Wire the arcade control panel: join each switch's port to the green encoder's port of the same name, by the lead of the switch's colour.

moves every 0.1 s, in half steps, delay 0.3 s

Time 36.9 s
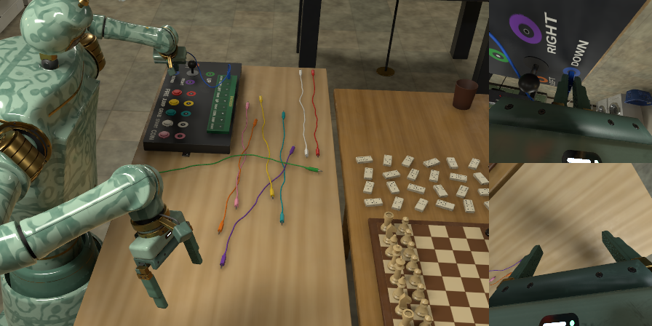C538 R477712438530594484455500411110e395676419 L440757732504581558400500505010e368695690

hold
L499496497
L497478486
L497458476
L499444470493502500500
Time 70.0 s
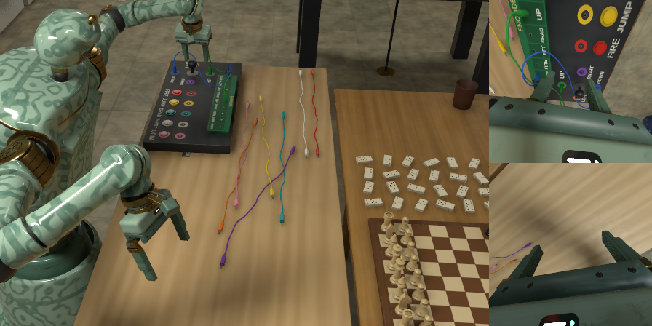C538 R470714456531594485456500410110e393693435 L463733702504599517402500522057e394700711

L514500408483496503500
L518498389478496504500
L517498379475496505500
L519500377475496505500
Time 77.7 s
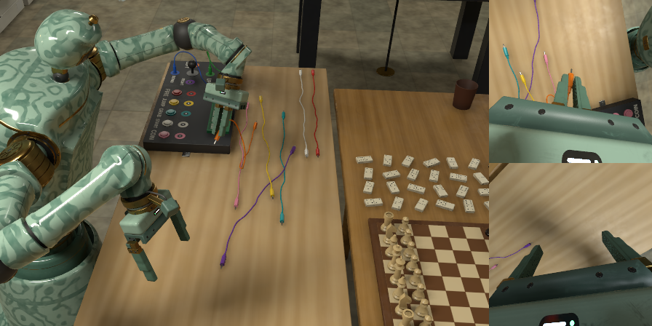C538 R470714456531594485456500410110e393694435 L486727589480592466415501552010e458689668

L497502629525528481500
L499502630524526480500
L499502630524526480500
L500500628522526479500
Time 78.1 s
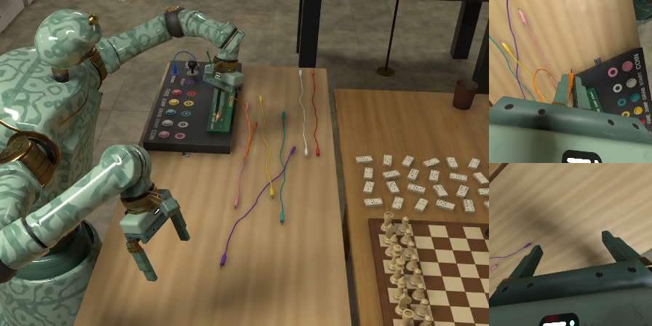C538 R470714456531594485456500410110e393694435 L486727614488598485426501567010e452686678

L501500626520526477500e434530561
L501500626520526475500
L501500626518524474500
L499498625517524475500
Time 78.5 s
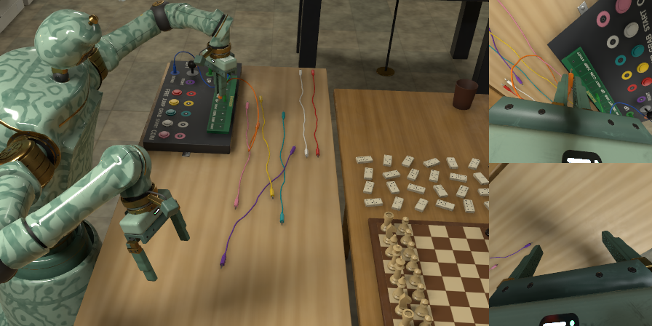C538 R470714456531594485456500410110e393694435 L486727642503600501440501580010e439688692

L499498625515526474500
L500502624514526473500
L501508619512524472500
L502532603510524471500
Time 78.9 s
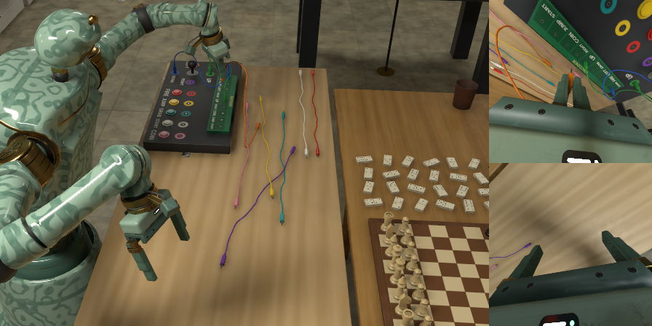C538 R470714456531594485456500410110e393694435 L487727672526596511459501591010e416697706

L502556582508522474500
L501566552507514483500
L500564524504506491500
L500556507
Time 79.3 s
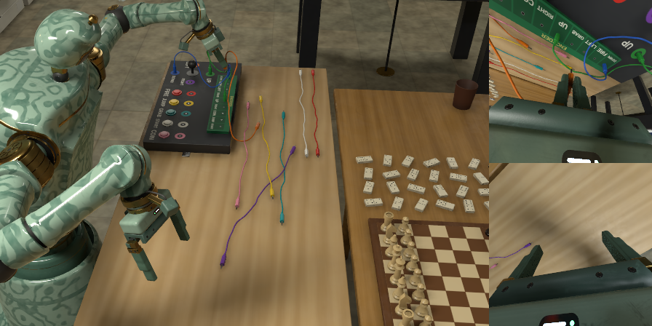C538 R469714456531594485456500410110e393694435 L487732693545589512474500597010e399699711

L499544504
L499524502
hold
L498500499
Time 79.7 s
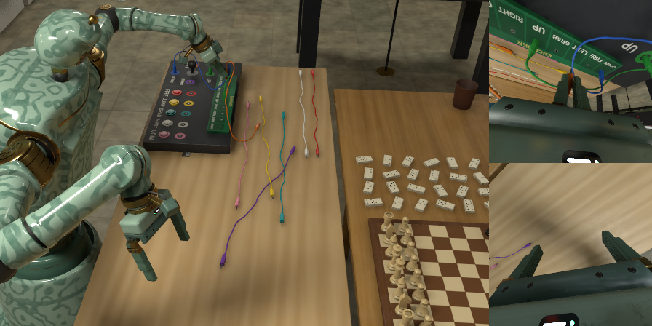C538 R470714456531594485456500410110e393694435 L488745698551585511479499598010e390700711

hold
hold
L500508500
L500516500
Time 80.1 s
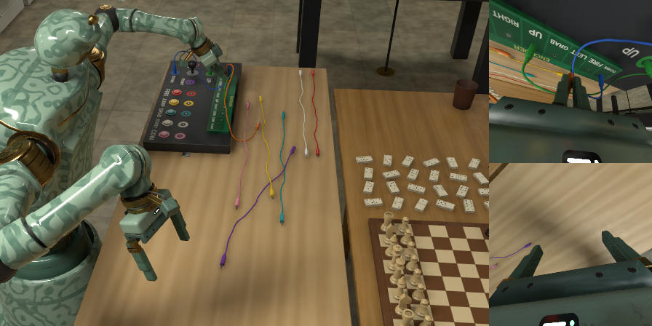C538 R470714456531594485456500410110e393693435 L487747698551586511479500598010e390700711

L500516500e502506501
L498512499e500506500
L498508499e500504500
L498508499
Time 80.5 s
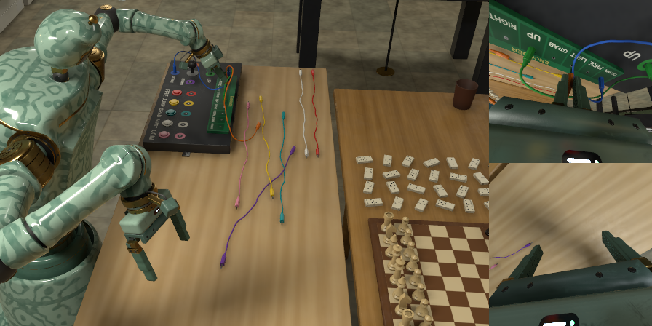C538 R470714456531594485456500410110e393693435 L488750698550586511479500598010e390700711

L500508500
L500508500
hold
hold
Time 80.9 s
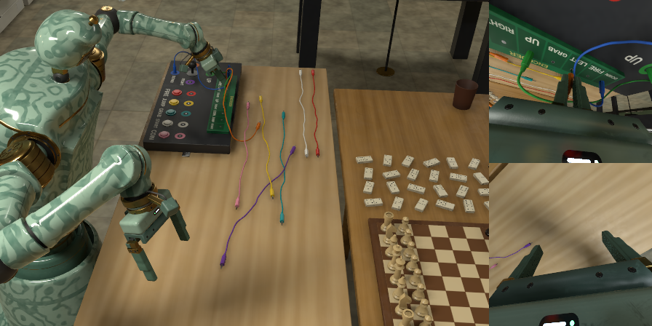C538 R469714456531594485456500410110e394694435 L488752698551585512479499598010e390701711

L498512499
L498522499
L500526500
L498528499
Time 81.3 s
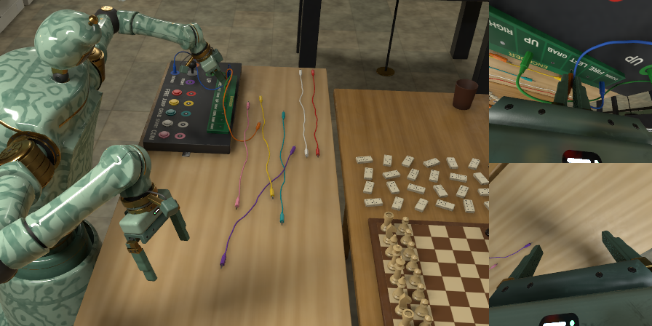C538 R469714456531594485456500410110e394694435 L488752698551585512479499598010e390701711

L499528502
hold
hold
hold
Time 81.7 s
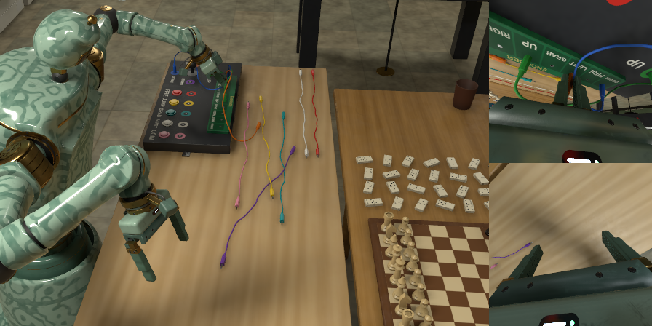C538 R469714456531594485456500410110e394694435 L488754698553584512479499598010e390701711

L498506499
L498498499
L498496499498502503500
hold
hold
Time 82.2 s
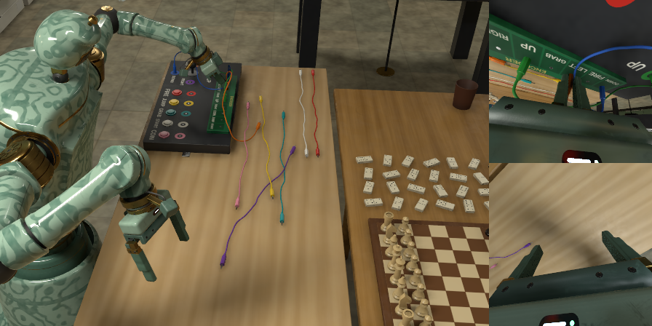C538 R469715456531594485456500410110e393694435 L488755698552585512479499598010e390701711

hold
L498496499500500500510
hold
hold
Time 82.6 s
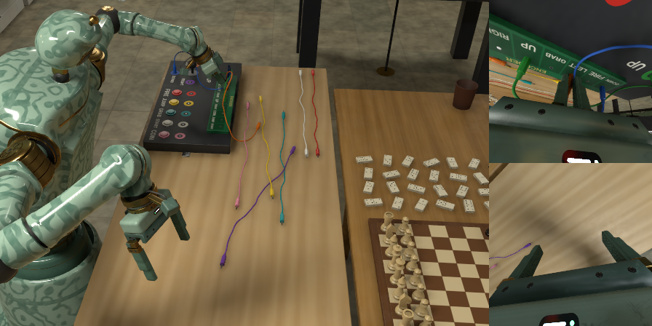C538 R470714456531594485456500410110e394694435 L488755698550586511479500598010e390701711

hold
L497496501
L489480498
L479464495501502503500
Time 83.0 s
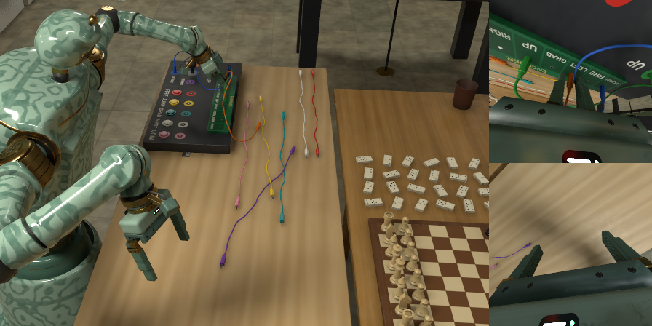C538 R469714456531594485456500410110e394694435 L488754698550586511479500598020e390701711

L478452493498510513500
L486446488496518524540
L496446485496528534540
L501450484498536542527
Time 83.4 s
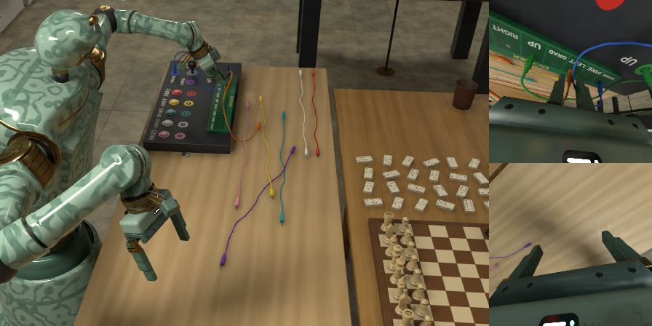C538 R469714456531594485456500410110e394694435 L485749697549587510481499598020e388700711

L511456483501538544500
L521462480504536544500e615494477
L527474478506536545500e619484465
L533482477510538546500e616476454
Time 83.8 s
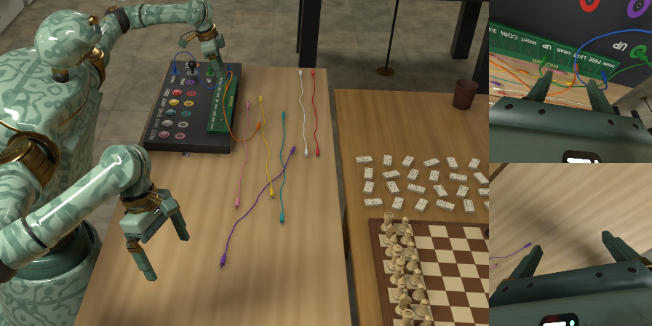C538 R469714456531594485456500410110e394694435 L484738694525597500503499600064e398700711

L536492476514538543500e608468445
L540498477518536541500e600460435
L539500478520536538500e595448425
L537502482523536537500e586454416
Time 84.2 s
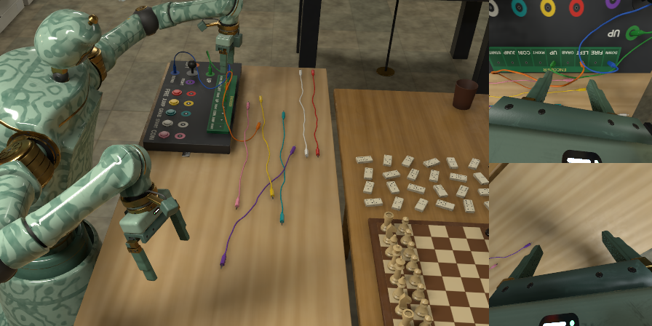C538 R469714456531594485456500410110e393694435 L490733690492600502532500595064e423697703

L535510485526536537500e581472410
L535522488527538535500e572488409
L530530491529538532500e560500415
L522536496533536530500e547522428
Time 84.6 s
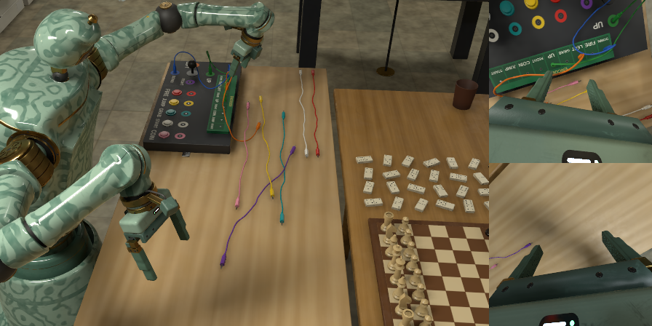C538 R469714456531594485456500410110e393693435 L499733685466591523556500583064e444687687

L516544501535536526500e535540449
L511548505536538525500e523544467
L505556506533534520500
L505562503528526516500
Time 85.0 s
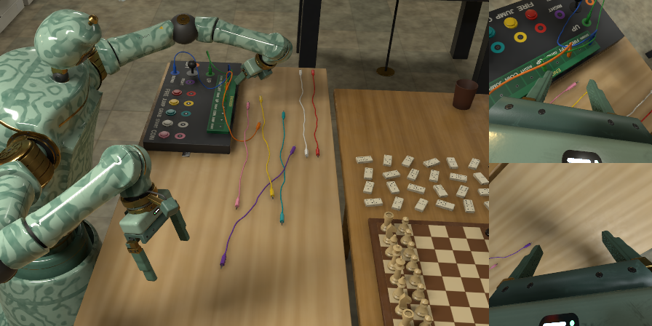C538 R469714456531594485456500410110e393694435 L505740684456572554577500564064e458688669

L505558503516516509500
L503544499506506502500
L500524500
hold
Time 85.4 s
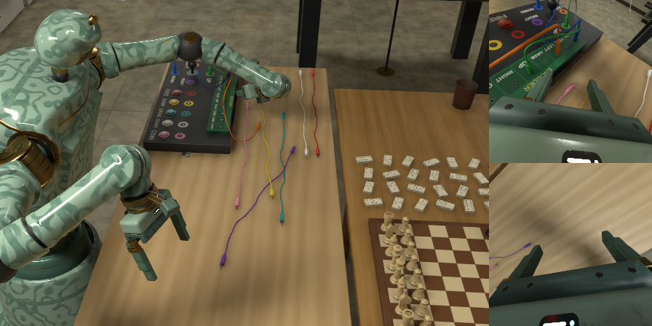C538 R470714456531594485456500410110e393694435 L507754685462550578590500544064e462702662

hold
hold
L498500499500500500467
hold
hold
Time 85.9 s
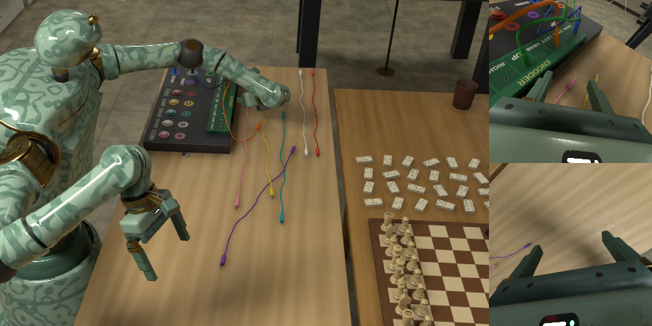C538 R470714456531594485456500410110e393694435 L507758685462550578590500544064e463704661

L499498502
hold
hold
hold
L499512504
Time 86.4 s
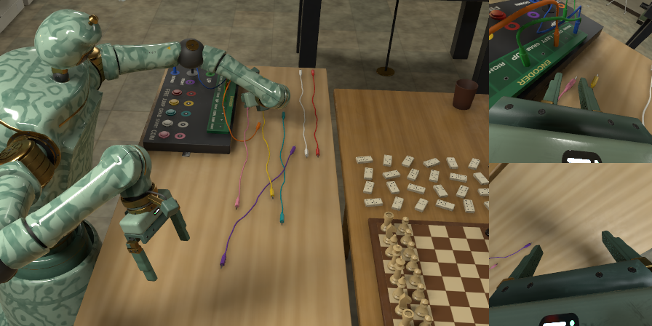C538 R470714456531594485456500410110e393694435 L507758685462550578590500544031e463704661

L498524511
L498526511497500501500
L496520509
L497512505
hold
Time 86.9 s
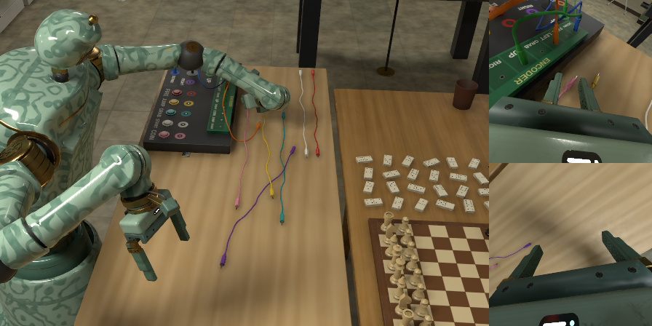C538 R470714456531594485456500410110e393694435 L507761686462550578590500544031e462708661

hold
hold
L499500502
L498504503
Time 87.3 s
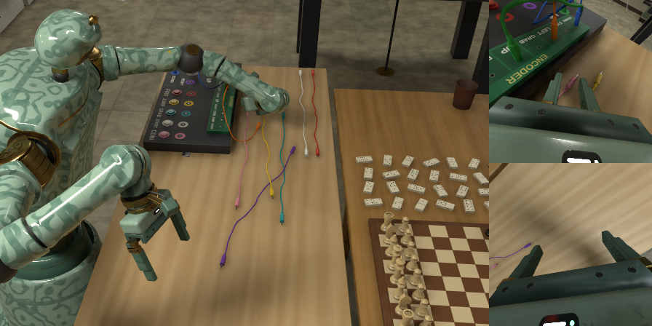C538 R470714456531594485456500410110e393694435 L507763687462550578590500544031e462709661

L497508505
L497510505
L498508506502500501500
L498508506
L499508504
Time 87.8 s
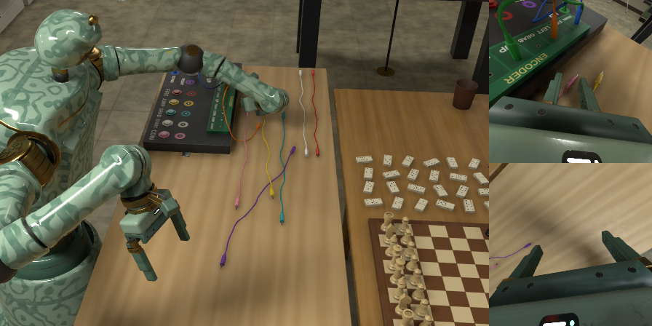C538 R470714456531594485456500410110e393694435 L507765688462550578590500544031e462709661

L498506503
L498506503
L498506506
L498506506
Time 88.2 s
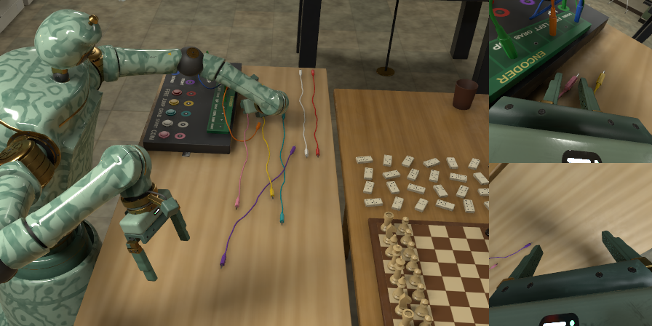C538 R470714456531594485456500410110e393694435 L506767689462550578590501544031e462712661

L500498500
hold
hold
hold
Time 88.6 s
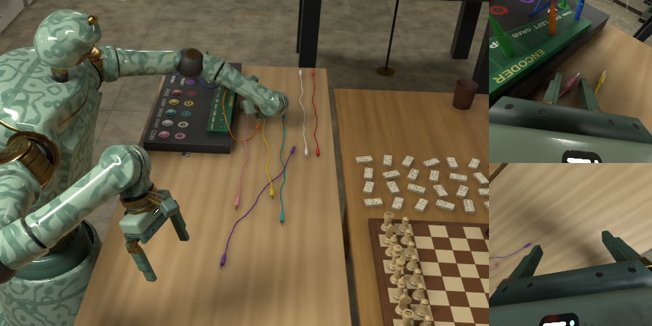C538 R469714456531594485456500410110e393694435 L506768689462550578590501544031e462712661

hold
hold
L497500501501500498469
hold
hold
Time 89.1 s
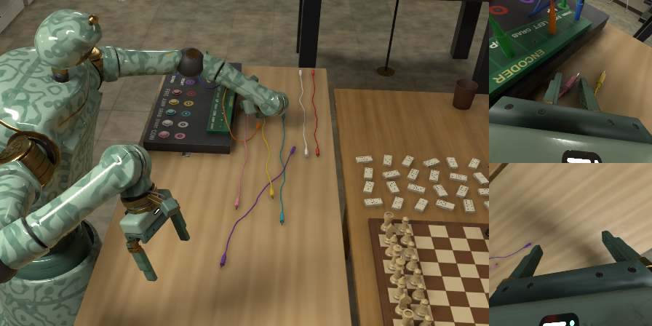C538 R470714456531594485456500410110e393694435 L506768689462550578590501544031e462712661

hold
hold
hold
hold
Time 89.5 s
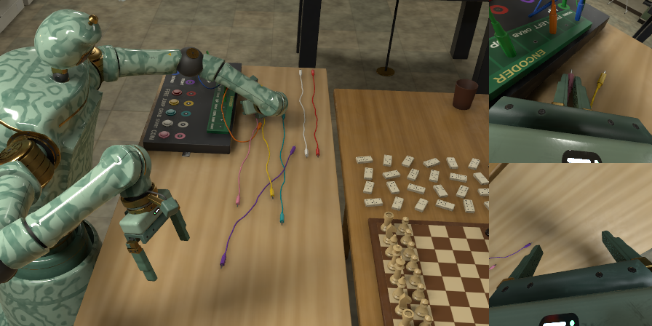C538 R470714456531594485456500410110e393694435 L506768689462549578590500544010e462712661

hold
hold
L500472500498500499500
L498442499494502498500
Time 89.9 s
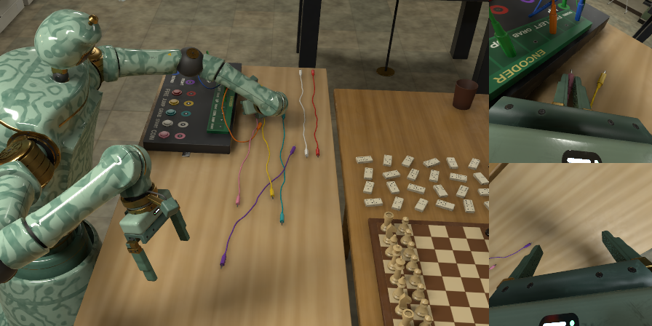C538 R470714456531594485456500410110e393694435 L506768689462549578590500544010e462712661

L496416495481508492500
L494402491469516486500
L493394485458522483500e446410579
L489394478452524484500e435424574
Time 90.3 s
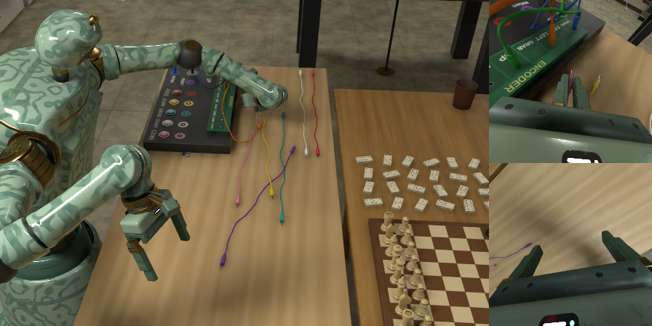C538 R470714456531594485456500410110e393694435 L506759689464553577591500542010e461707664

L473404462449524487500e431444569
L455420445447524488500e427458564
L438448428445524492500e431482559
L422472415446526494500
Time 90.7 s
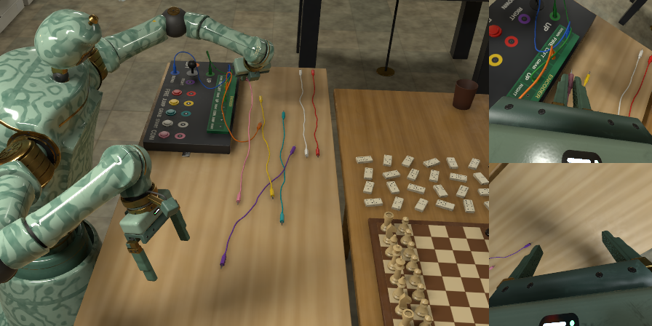C538 R470714456531594485456500410110e393694435 L503735683487582556597500524010e446686685

L416490411446526497500
L415498408447524500500
L413500407444524503500
L412502406443526505500
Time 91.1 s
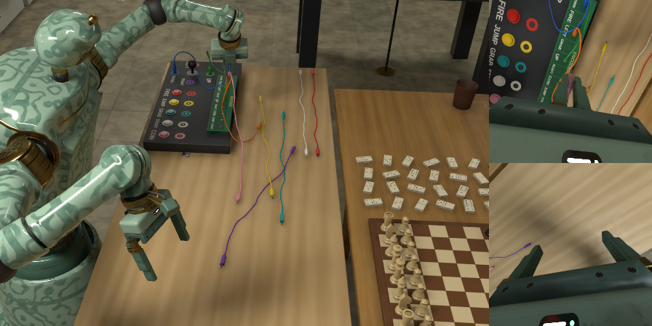C538 R469714456531594485456500410110e393694435 L490727668499597526600499507010e434684695

L411508407445526506500
L413518411447526510500
L425542425448526513500
L445566443453522512500
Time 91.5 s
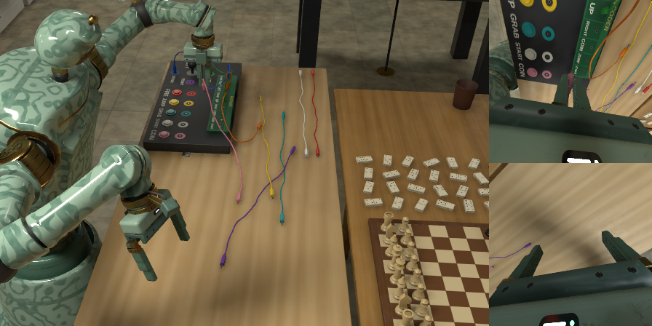C538 R470714456531594485456500410110e393694435 L471728648499599486599499488010e422690703

L468572466468514507500
L484566482483506503500
L493556493494502501500
L495544497
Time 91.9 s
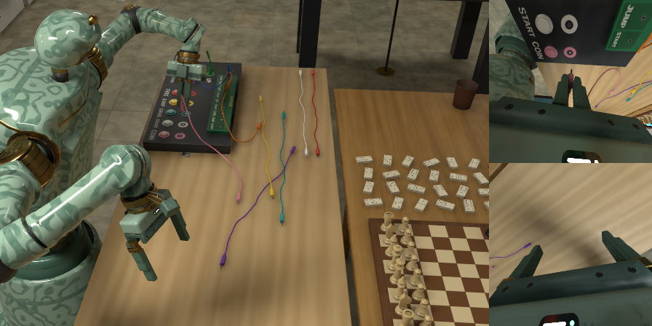C538 R470714456531594485456500410110e393694435 L456739634486588455596500471010e412698708

L498524499
hold
hold
hold
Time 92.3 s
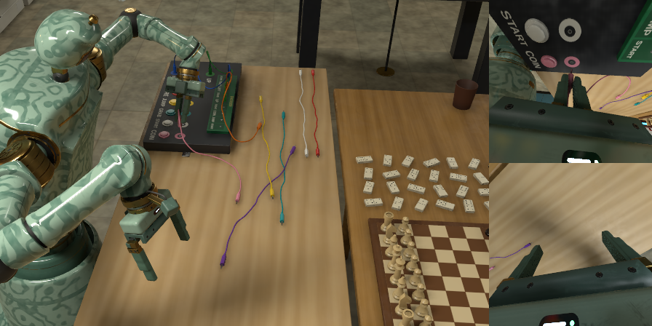C538 R470714456531594485456500410110e393694435 L455750632484586451595500469010e410701708

L496508499
L494516498
L497514498
L498510499
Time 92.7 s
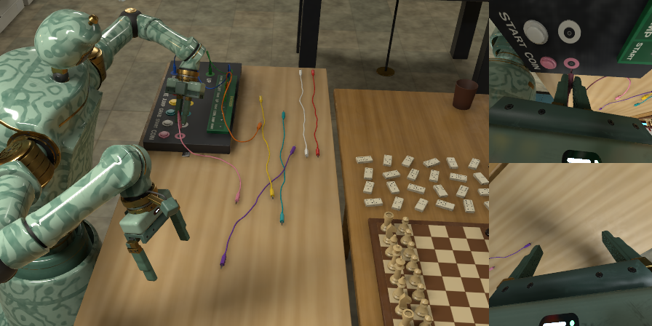C538 R470714456531594485456500410110e393694435 L454751632484586451595500469010e410701708

L500510500
L500510500
L500508500
L499506502
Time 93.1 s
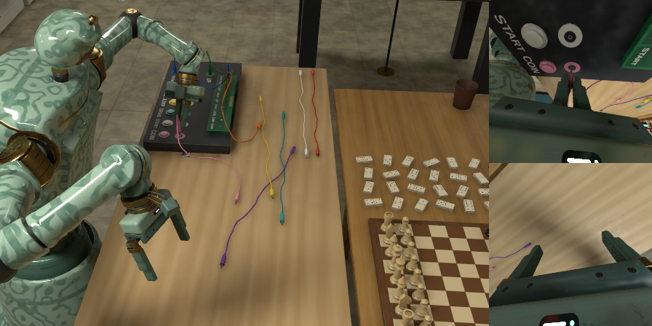C538 R470714456531594485456500410110e393694435 L454753632484586451595500469010e410702708

L499504502
hold
hold
L499510502
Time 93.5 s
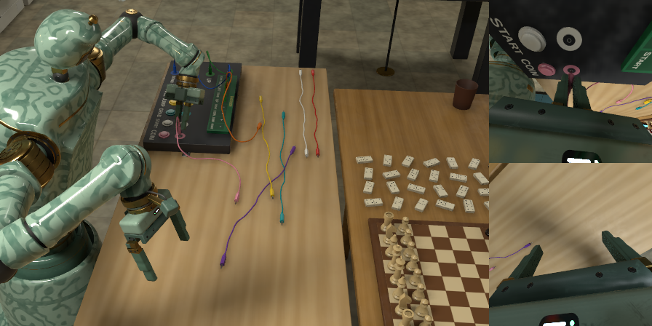C538 R469714456531594485456500410110e393694435 L454755632484586451595500469010e410702708

L499518502
L499522502
L499524502
L499520502
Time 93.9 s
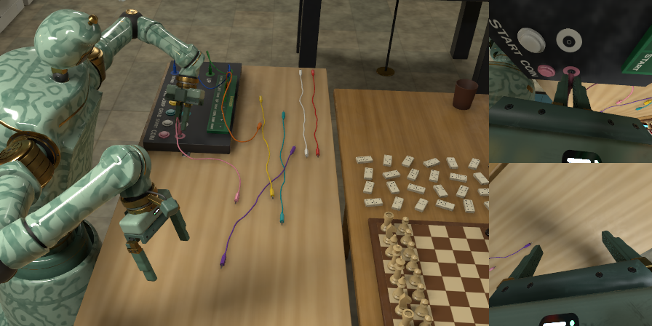C538 R469714456531594485456500410110e393694435 L454756631485586451595500469010e410703708

L499516502
hold
hold
L499506502
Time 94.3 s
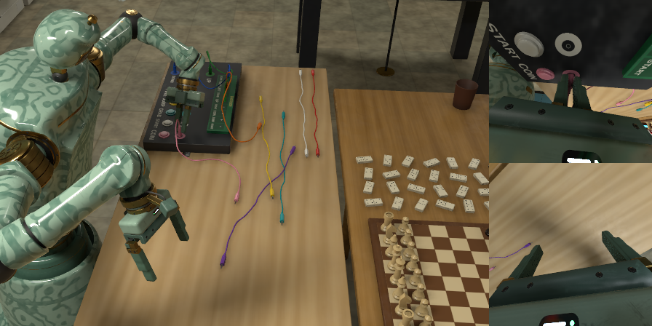C538 R469714456531594485456500410110e393694435 L454758631484585450595499470010e410703708

L499498502
L499496502
hold
hold
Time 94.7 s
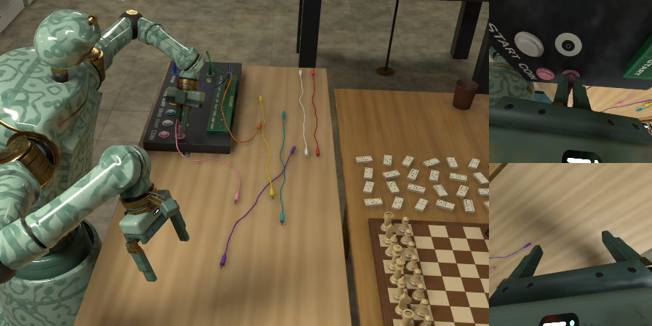C538 R469715456531594485456500410110e393694435 L454758631484585450595500469010e410703708

hold
L500498500
hold
hold
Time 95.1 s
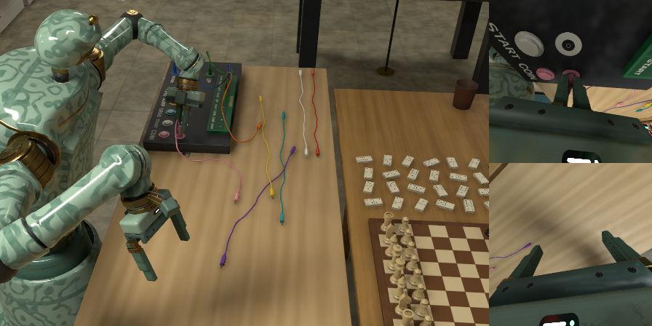C538 R470714456531594485456500410110e393694435 L454758631484586451595500469010e411703708

hold
L499498502500500500510
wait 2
L502484508
L505462521501500498506
